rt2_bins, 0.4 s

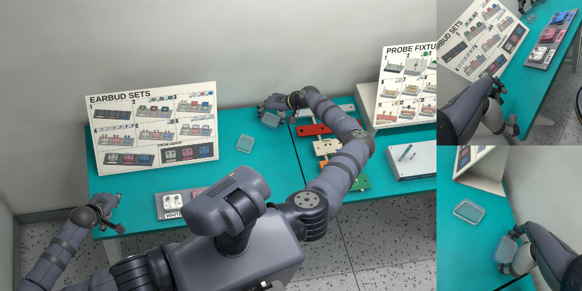R 583 -442 28, 0 0 -100, 76 65 0, 56, tips 15 9 125, 24 80 126, 6 81 125, -10 41 57, -22 41 52. L 400 215 77, 0 0 -100, -74 67 0, 32, tips 16 -14 108, 16 -79 109, 6 -43 74, -10 -40 66, -21 -39 60. Base. Camera -299 273 1659, 44 -26 -86, -39 -92 7

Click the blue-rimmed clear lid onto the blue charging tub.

0 128 128 135 128 128 128 146 128 128 128 128 128 128 128 128 128 128 129 127 128 128 127 128 128 128 128 128 128 171 128 128 128 128 128 128 128 128 128 128 128 128 128 128 128 128 128 128
